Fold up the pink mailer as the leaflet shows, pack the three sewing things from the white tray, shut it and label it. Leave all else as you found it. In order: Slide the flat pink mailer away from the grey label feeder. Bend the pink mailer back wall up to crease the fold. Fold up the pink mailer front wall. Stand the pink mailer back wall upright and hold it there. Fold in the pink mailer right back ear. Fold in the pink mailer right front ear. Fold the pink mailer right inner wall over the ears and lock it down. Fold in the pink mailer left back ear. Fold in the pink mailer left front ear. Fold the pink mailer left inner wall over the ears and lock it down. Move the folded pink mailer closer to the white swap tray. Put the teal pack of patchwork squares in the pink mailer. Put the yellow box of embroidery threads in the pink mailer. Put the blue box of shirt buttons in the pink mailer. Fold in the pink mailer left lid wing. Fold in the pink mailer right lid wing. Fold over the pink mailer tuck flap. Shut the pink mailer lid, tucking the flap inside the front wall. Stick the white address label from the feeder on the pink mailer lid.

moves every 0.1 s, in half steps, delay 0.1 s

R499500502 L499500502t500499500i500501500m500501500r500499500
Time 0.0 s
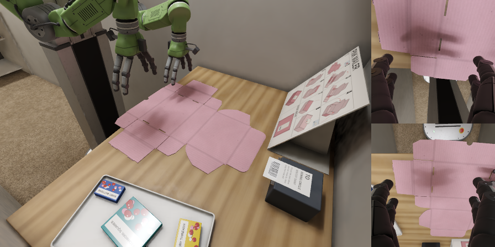C543 R463579393500600500550500587126t518426647i518574647m482574647r482426647e394544415 L496602446500600500450500413126t518574647i518426647m482426647r482574647e444558500

R504508488494494501500t500506500i500494500m500494500r500506500 L511498495501502496500t500494500i500506500m500506500r500494500
R512520469485486504500t500512500i500489500m500489500r500511500 L528498488504504488500t500488500i500512500m500512500r500488500
R528530444474478508500t500511500i500489500m500489500r500511500 L550496479505506479500t500489500i500512500m500512500r500488500
R542536422465470511500t500509499i500490499m500490499r500510499 L568494470507508473500t500491500i500511500m500511500r500489500
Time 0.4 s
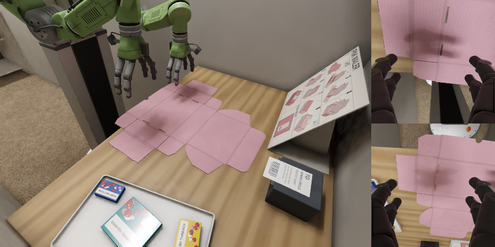C543 R464582388498600493544507590114t518435647i518565647m482565647r482435647e396545415 L500602445506600502449504414114t518565647i518435647m482435647r482565647e446558499

R550532410463468510500t500506500i500489500m500489500r500511500 L575490468507508470500t500494500i500511500m500511500r500489500
R552524411463470508500t500505500i500489500m500489500r500511500 L570488471505508472500t500495500i500511500m500511500r500489500
R550516413463472508500t500505500i500488500m500488500r500512500 L569482473504506471500t500495500i500511500m500511500r500489500
R549508415463472508500t500507500i500489500m500489500r500511500 L573476471503506468500t500493500i500511500m500511500r500489500
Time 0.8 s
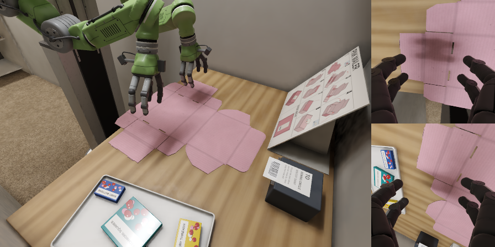C543 R475588369494594467522534592093t518443647i518552647m482552647r482448647e407550412 L517600438526597506446519418092t518556647i518449647m482449647r482551647e451559492

R549500412463472508500t500508500i500489500m500489500r500511500 L571476473505506469500t500492500i500511500m500511500r500489500
R551496406463470508500t500508500i500495500m500495500r500505500 L566476476504506471500t500491500i500505500m500505500r500495500
R550492403461470509500t500509500i500495500m500495500r500505500 L565474475503508472500t500491500i500505500m500505500r500495500
R547488408461468509500t500509500i500496500m500496500r500504500 L568470475502508470500t500491500
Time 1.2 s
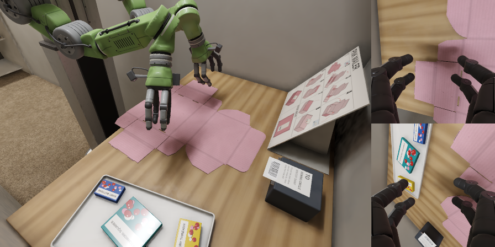C543 R486588348497582443500557582072t518453647i518542647m482542647r482458647e415554409 L532595432546589507448533421071t518546647i518459647m482459647r482541647e456559486

R540484413463468510500t500501500i500494499m500494499r500506499 L568468475502508470500t500500499i500506499m500506499r500494499
R536484420463468510500t500512499i500478496m500478496r500522496 L564468477501508468500t500489498i500522496m500522496r500478496
R535484421463466513500t500501500i500499500m500499500r500501500 L562468478502510467500t500499500i500501500m500501500r500499500
R537486425461462516500t500512499i500490499m500490499r500510499 L564470480503512468500t500498501i500495501m500495501r500505501
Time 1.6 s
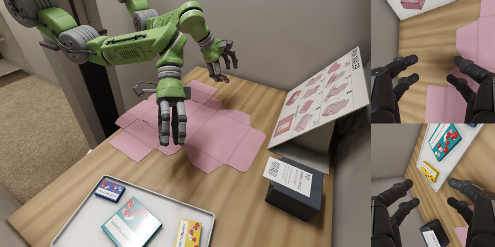C543 R495585329506565424478575562049t518463646i518528645m482528645r482472645e420556406 L547588427564577506452545425049t518537646i518472645m482472645r482528645e460560481

R536488430463460518500t500498500i500511501m500511501r500489501 L565472478505514466500t500502501
R536490440466462517500i500508501m500508501r500492501 L564474477503516465500
R533490447467462518500 L561480477506520465500
R533492455467462518500 L558488478507522466500
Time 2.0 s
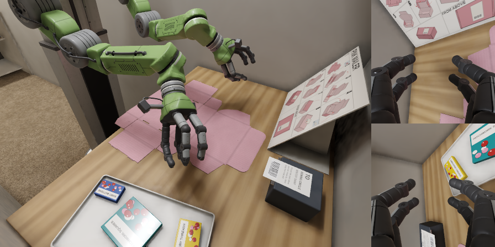C543 R504582315521546414454582533056t518463646i518536646m482536646r482464646e421558403 L562582421581559500457558431059t518538647i518463647m482463647r482537647e462561479

R532494462469462519500 L551494477508524469500
R532496469472460519500 L541498478508526471500
R532498476472460519500 L532506476509530474500
R531498485472460519500 L526510474508532476500
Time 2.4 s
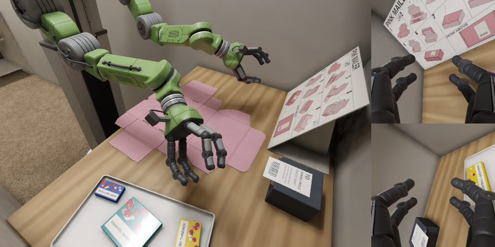C543 R512581306539532414437578500059t518462646i518538647m482538647r482462647e421560400 L573581415590541488460572443060t518538647i518463647m482463647r482537647e464563479

R530498492473460517500 L522510474506532477500
R530500499473458517500e494488488 L517510473504532481500e503508507
R530502507473456517500e496490492 L510510473504534484500e505506511
R527502514474456516500 L505508469502538484500
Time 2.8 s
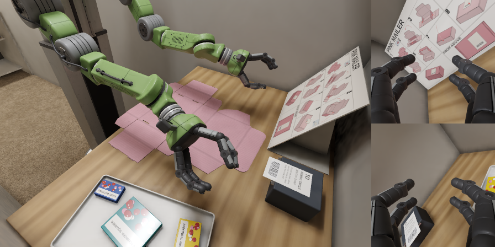C543 R520581305560522423432565466059t518462646i518538647m482538647r482462647e419559398 L577583408591528469460580456060t518538647i518463647m482463647r482537647e464565481

R523500519476460512500 L499504470501536486500
R516496522477464511500 L497496473501532488500
R512494524480468508500e516406474 L496492478500528490500e509492501
R506496522485476507500 L500494480497520493500
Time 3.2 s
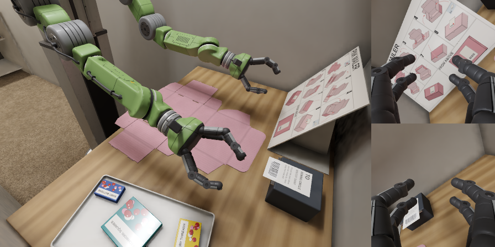C543 R525581309577517438440551438059t518462646i518538647m482538647r482462647e419549395 L578583401583521448458585467060t518538647i518463647m482463647r482537647e466564483

R504504518491482506500 L499494487498514496500
R502502511494488505500 L496490492500510497500
R500498510495490504500 L494490495500510497500
R500498510493490503500 L494488495498514499500
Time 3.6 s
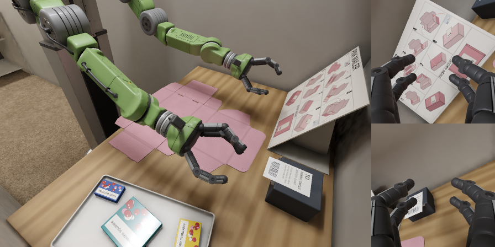C543 R527581312583516447446544428059t518462646i518538647m482538647r482462647e421539392 L577581398579517441459586470060t518538647i518463647m482463647r482537647e467559482

R499502512493490503500e496516499 L489494495498514499500e533392482
R501496508493490503500 L487488491498516499500
R501500513491488506500e497506498 L488494489498516499500e511486498
R501496523483480510500e496500495 L487490483500522497500e508514503
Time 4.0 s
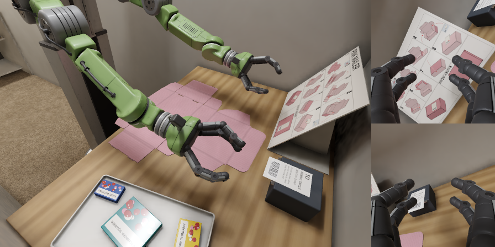C543 R527581314587515453451539422059t518462646i518538647m482538647r482462647e420540392 L576579396573515434457586473060t518538647i518463647m482463647r482537647e473538479

R497506535477470515500e494502495 L480496480503530500500e515506503
R495504538474466518500e491500496 L475500480506534502500e520492502
R489512539473466520500e490504497 L470512483509536504500e522494501
R484518543471464523500e487510501 L467522491514534508500e520492502
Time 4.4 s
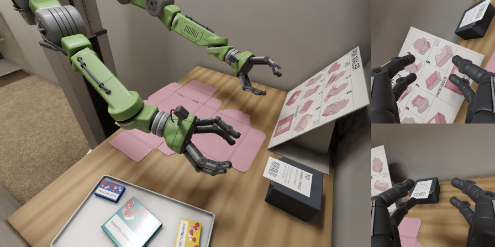C543 R527582321593519469465519408059t518462646i518538647m482538647r482462647e418540391 L571579391558517420453587485060t518538647i518463647m482463647r482537647e475539480

R478524544467462528500e485514504 L464526496517534510500e519490501
R473528545469462529500e484518506 L462536505522530514500e520490500
R469530539471466531500e486514505 L463544510526528516500e518492498
R468530534473470530500e491504506 L467542515528522515500e514494498
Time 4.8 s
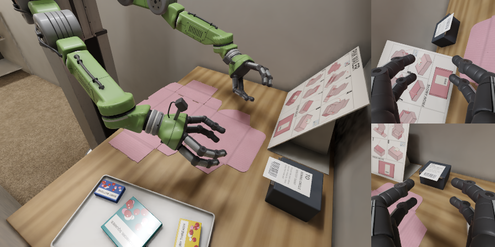C543 R522588331593533488490492401059t518462646i518538647m482538647r482462647e415543393 L563587390536533413445583509060t518538647i518463647m482463647r482537647e478538481

R466532530475472528500e493494503 L470544518528516515500e510496497
R461532531475472531500e493496507 L474542523531512515500e508496496
R455536532473470535500e490500510 L473544530536510516500e506494495
R453534528474472536500e492496511 L475542534539506514500e502498494
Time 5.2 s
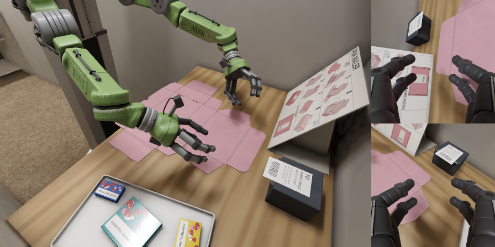C543 R514596338585553498514474405059t518462646i518538647m482538647r482462647e412543395 L557597394521555419439572533060t518538647i518463647m482463647r482537647e480537481

R454528523474476536500e493500513 L478536534538502512500e500504493
R452526519474476536500 L483532534539498511500
R450524518475478534500 L488526538539494508500
R449520515474478536500 L491520536536492504500
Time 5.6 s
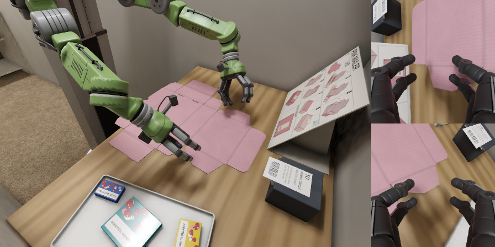C543 R503603342569573500539463416059t518462646i518538647m482538647r482462647e410543398 L553606402515577437433555551060t518538647i518463647m482463647r482537647e479537480

R447522516473478537500 L491520536535490503500
R442518512471478541500 L496512536536484499500
R437514512467480543500 L498508540536482494500
R443508508470482538500e494492515 L500504537532482493500e482548494
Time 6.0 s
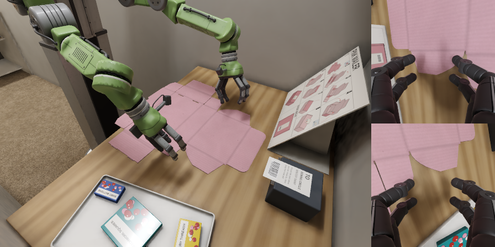C543 R491609344546588492563462432059t518462646i518538647m482538647r482462647e408541402 L552610411519590461428540557060t518538647i518463647m482463647r482537647e478533478

R454504506476486530500 L502502528525482493500
R469504505483492520500 L502500518517486493500
R483504507488494513500 L501496508511492495500
hold
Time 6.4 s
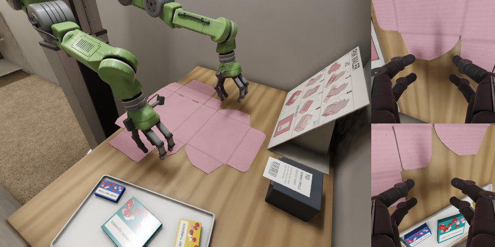C543 R482610345530594481575465444059t518462646i518538647m482538647r482462647e405540406 L553610416527594478424534555060t518538647i518463647m482463647r482537647e475539477

R498498503
L499500502501500498500
hold
hold
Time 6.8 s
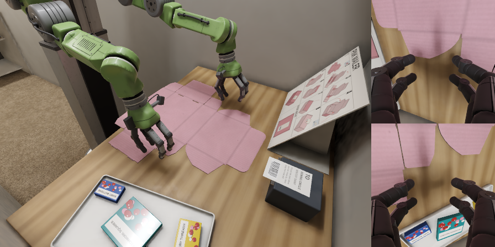C543 R481610346528594480576465446059t518462646i518538647m482538647r482462647e405540407 L553610417528594480423534554060t518538647i518463647m482463647r482537647e475539476

hold
hold
L497498500
R498498503 L496498502
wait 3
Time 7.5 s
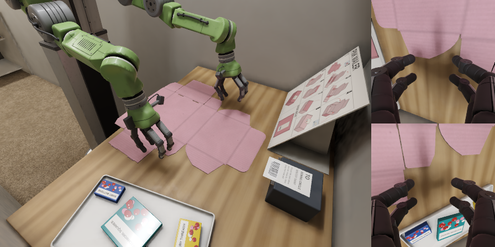C543 R481610346528594480576465445059t518462646i518538647m482538647r482462647e404540407 L553610417528594480423534554060t518538647i518463647m482463647r482537647e475539476

R502508501e505512496 L502506501e501498498
R506516502e504510498 L506516502e509504494
R509524501e505502496 L509524501e512510494
R510530500 L510530500
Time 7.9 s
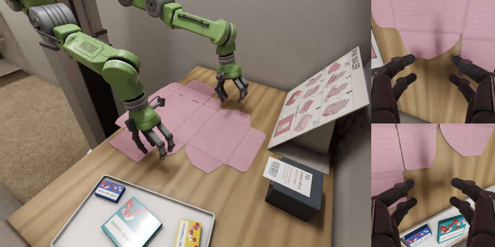C543 R482612346528594480576465445059t518462646i518538647m482538647r482462647e405542407 L553613417528594480423534555060t518538647i518463647m482463647r482537647e476539476

R507534500 L506534502
R503532502 L503532502
R499526502 L500526503
R496516502500500500500 L496516502
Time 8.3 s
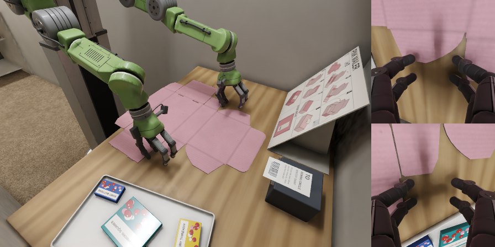C543 R484620346528594480576466445059t518462646i518538647m482538647r482462647e407543405 L555620417528594481423534555060t518538647i518463647m482463647r482537647e478542475

R487510508502500504500 L484510508500500503500
R477510511504498505500 L472510515502498504500r500501500
R468510514506498509500t500497501r500496500 L463510520504498505500
R460510518507498510500t500495501 L454510526504498505500t500505500r500504500
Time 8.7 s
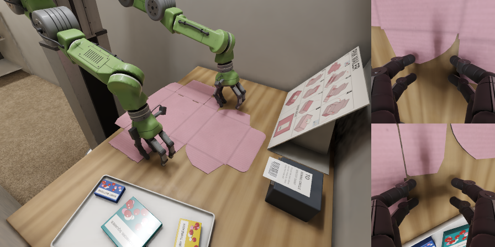C543 R481621347526595482578468445056t518466646i518538647m482538647r482466646e407544405 L552621418526595481422533554056t518534646i518463647m482463647r482535646e477542476

R460510518509496511500t500494501r500494501 L452508525505496506500
R461510516508496513500t500493501r500494501 L454508523505496506500t500507501r500506501
R462512515508498513500t500492501r500493501 L456508520505498506500t500507501r500506501
R465512514508498513500r500493501 L456510520506498509500t500507501r500506501
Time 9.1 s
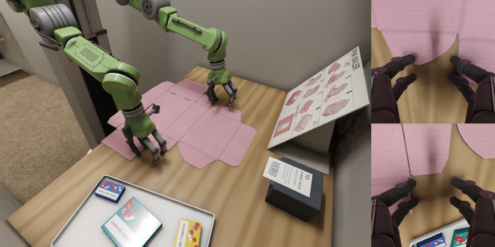C543 R474621350519597488581478446057t518465646i518538647m482538647r482465646e405542406 L543621423523596484420528553057t518535646i518463647m482463647r482536646e471543479

R466512513508498513500t500493501r500493501 L459510520504498508500t500507501r500506501
R469512512507498510500t500493501r500493501 L463510518505498506500t500507501
R472512512506498509500t500493501r500493501e497498500 L469510515504498505500t500507501r500507501e482522512
R477512511r500492501 L476510512
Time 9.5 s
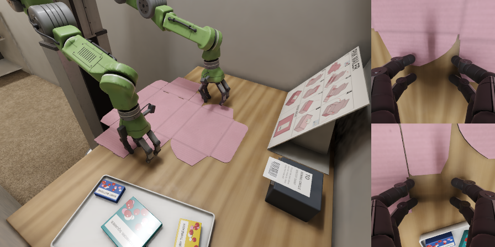C543 R469622352511599493583487446059t518462647i518538647m482538647r482463646e405541406 L536621426519597488418522553059t518537646i518463647m482463647r482537647e467542481

R485510507502498504500 L483510510502500501500
L491510506502500501500r500507501
hold
Rt500496500
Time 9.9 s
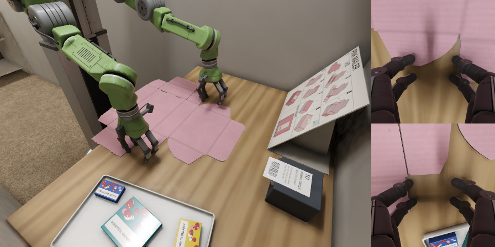C543 R467622353509599494584489446061t519460647i518538647m482538647r482462647e405541406 L534621427518598488418521553060t518538647i518463647m482463647r482538647e465544483

L492506504t500501500i500503500m500503500r500500501
R492506504504508498500t500497500e495512504 L485490504t500493500i500509500m500509500r500492500
R493500503508516496500t500502500i500496500m500496500r500502500e492518504 L472472505t500489500i500512500m500512500r500488500
R495492504511524491500t500508499i500490499m500490499r500509499e490518503 L447462501498500496500t500488500i500512500m500512500r500487500e456504527
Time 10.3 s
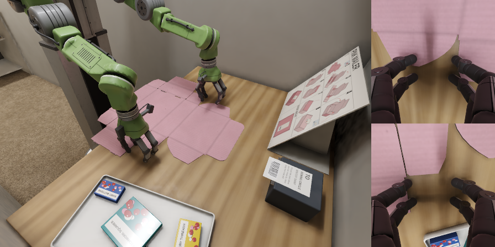C543 R467622353509600496582490443063t519458647i518538647m482538647r482462646e405541406 L533620427517598489418520553052t518535647i518467647m482467647r482534647e465544483

R499484502512530487500t500513498i500484497m500484497r500516497e490514503 L419472503500500497500t500488500i500513500m500513500r500487500
R502478501513532485500t500501500i500504500m500504500r500498500 L402486503503500502500t500488500i500511500m500511500r500489500
R504476501515532486500 L400496502508500506500t500488496i500517494m500517494r500483494
R507480500515534486500t500494501 L400504502511500508500t500498500i500502500m500502500r500497500
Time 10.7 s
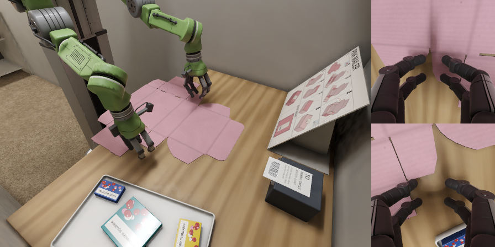C543 R467619353518598502567490426048t519466646i518530646m482530646r482469646e403544406 L516615428518598490418521553021t518519647i518482647m482482647r482519647e454544490

R510482500515534486500e497494500 L400506502513500507500t500498499i500504499m500504499r500496499e469552522
R510484500515532486500 L400506502511500505500t500489496i500515494m500515494r500485494e471556526
R510484500513532485500 L399504504509500501500t500500501i500498501m500498501r500502501e475522528
R509484501513532485500 L396504504504500498500t500499500i500502499m500502499r500497499e475500534
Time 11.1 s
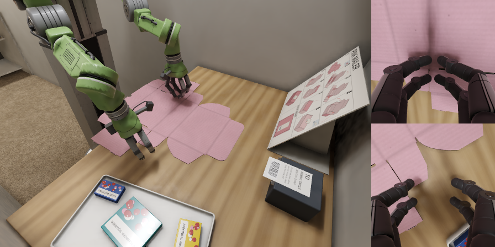C543 R470615353529596508546493411059t519462647i518538647m482538647r482463646e402542406 L495616428515599498417514554000t518510643i518494643m482494643r482507643e447550495

R510484503516530484500 L396504504499500494500t500506503i500489504m500491503r500509503e478508544
R512486501516530484500 L398506505493500493500m500494502r500506502e483512552
R514486501516530484500 L398506505490500493500i500494502
R514486501516530484500 L406504504492500494500
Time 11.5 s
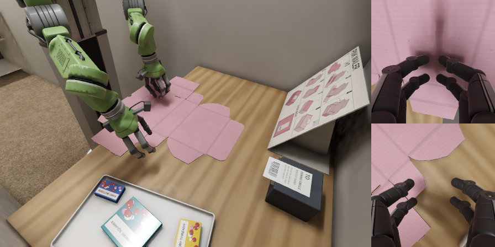C543 R472612353541591510524500403060t519462647i518538647m482538647r482463646e401542407 L474617429520598496418519554015t518516646i518485646m482486646r482515646e443551504

R514490501518528486500e495500504 L419506503496500495500e506510522
R514490501518528486500 L436504503491500499500e508520526
R516490499519528484500e495504504 L452502502483500500500e508520537
R516490502521526485500 L473502503487500501500e506512529
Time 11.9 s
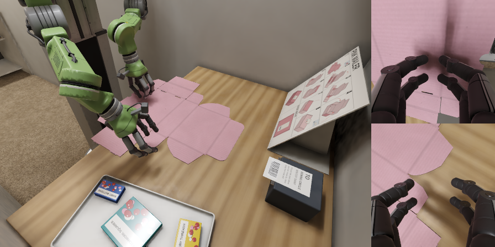C543 R476610353553584512503512401060t519462647i518538647m482538647r482463646e400543407 L458618429524597490419525552016t518516646i518484646m482484646r482516646e443553511

R516488502522526486500 L492500501494500501500
R514490501524526488500 L499500502
R516490499527524487500
R517492500528524488500
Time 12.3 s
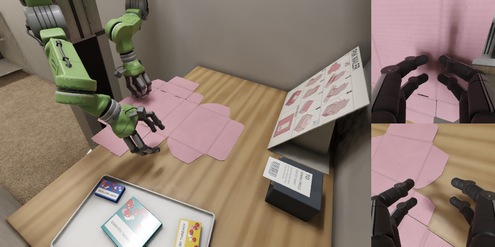C543 R480607353563576514486529405060t519462647i518538647m482538647r482463646e400543407 L456618429523596485419528551016t518516646i518484646m482484646r482516646e444554515

R517492500527522490500
R516492502527522490500
R518494503528522488500
R519498504530522489500
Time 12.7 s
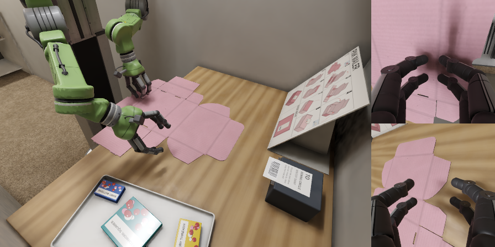C543 R484606353571568518474549417060t519462647i518538647m482538647r482463646e401543405 L456618429523596486419527551016t518516646i518484646m482484646r482516646e444554515

R519500504531520491500
R516504504531518491500
R515508506531518491500
R513512507531518491500
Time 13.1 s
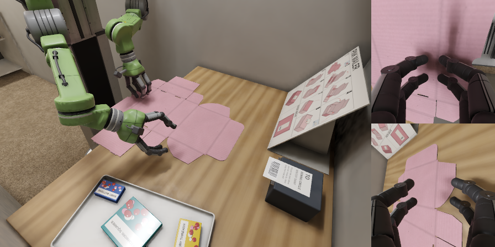C543 R488606353579558522468569435060t519462647i518538647m482538647r482463646e402544403 L456618429523596485419527551016t518516646i518484646m482484646r482516646e444554515

R510516507531516491500
R506516505530514492500
R504514505527514493500
R501512506521510495500
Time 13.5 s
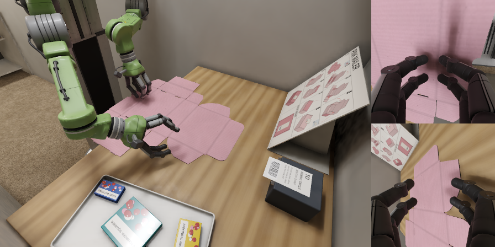C543 R491609355585547524466583456060t519462647i518538647m482538647r482462646e403547400 L456618429523596485419527551016t518516646i518484646m482484646r482516646e444554515

R501508506515506496500
R500504503508504499500
hold
R499498502
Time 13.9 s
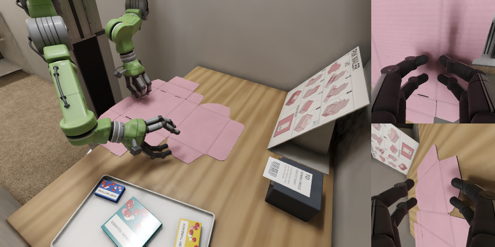C543 R491611355587543525466588467060t519462647i518538647m482538647r482462646e403548399 L456618429523596486419527551016t518516646i518484646m482484646r482516646e444554515

hold
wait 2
R494498501 L497512500
R490500500 L493526500
R493500500 L491532499
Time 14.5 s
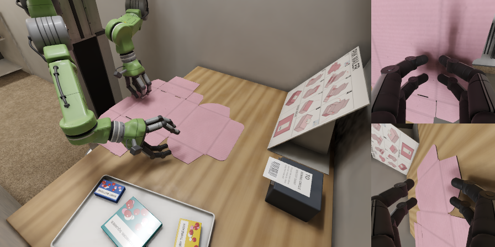C543 R491611355587543525466588466060t519462647i518538647m482538647r482462646e403548399 L456619429523596486419527551016t518516646i518484646m482484646r482516646e444555515

R499500502 L493528500
R514500508 L494518501
R528502513
R536502516
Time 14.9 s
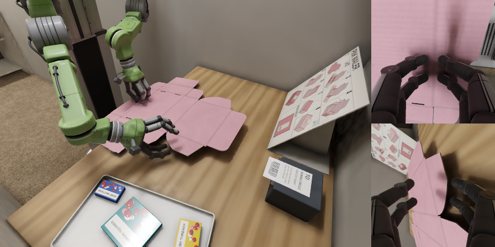C543 R491611355587543525466588466060t519462647i518538647m482538647r482462646e403548399 L454624429523596486419527551015t518515646i518484646m482484646r482516646e444556514

R536502516 L500496503
R526498519 L502478501498500499500
R515494521 L507458497496500495500t500501501
R504494515 L524446483494500491500
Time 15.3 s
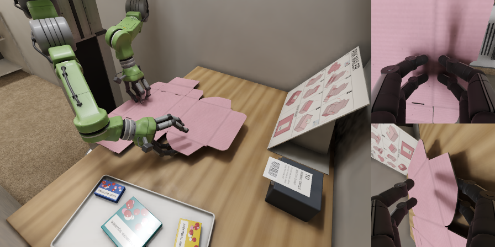C543 R498611359587543525466588466060t519462647i518538647m482538647r482462646e405549399 L455623429523596485419528551016t518516646i518484646m482484646r482516646e444556515

L547448472494500491500
L568462458493498490500
L576486453494500488500
Ri500499500 L568520458494500488500
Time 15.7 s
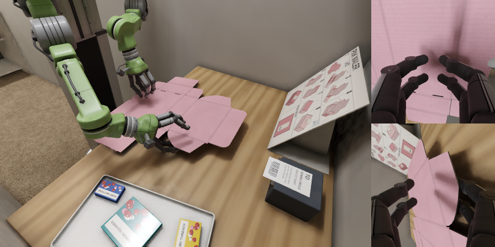C543 R499611361587543525466588466060t519462647i518538647m482538647r482462646e405548401 L464613423529594481420535549016t518516647i518484646m482484646r482516646e443555511

R500498500 L552546469495500489500
L529544484496500492500
L508530496
L498522503
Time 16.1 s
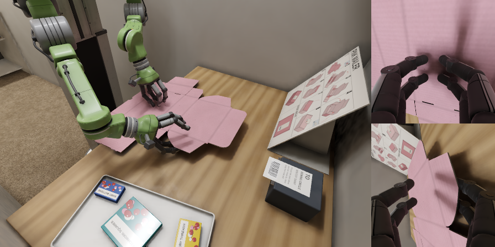C543 R499611360587543525466588466060t519462647i518538647m482538647r482462646e405548401 L476619415536591478423542548016t518516647i518484646m482484646r482516646e443559505

R498496503498498496500 L498522503t500501500
R496488512494494488500 L499518502
R493478520491490479500
R486472522488486472500i500498500m500496500 Lt500505502
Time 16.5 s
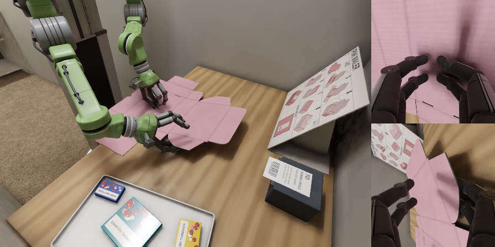C543 R499610361588541525470588464061t519462647i518539647m482541647r482462646e404549401 L475622415536591477423542548012t518512645i518484646m482484646r482514645e443559506

R480474520488484469500 L500510503t501506502r500504502
R478474516486482468500m500494500 Lt501507503
R476476517485482469500m500493499 Lt501508503r500505502
R474476516482482470500m500493499 Lt501509503
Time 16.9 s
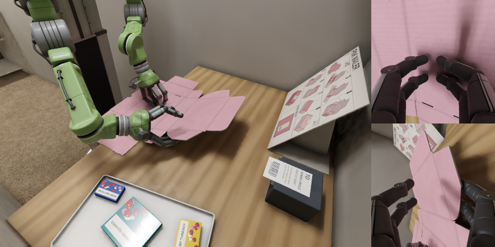C543 R495604365592524532494588453061t519462647i518539647m482541647r482462646e402552402 L475622415536591477423542548012t518512645i518484646m482484646r482513645e443559506

R473476517481480472500m500493499 Lt501510504r500506503
R473480517480480473500i500498499m500493499
R471480516480480473500m500492499 Lt501510504
R470482518479480475500 Lr500506502
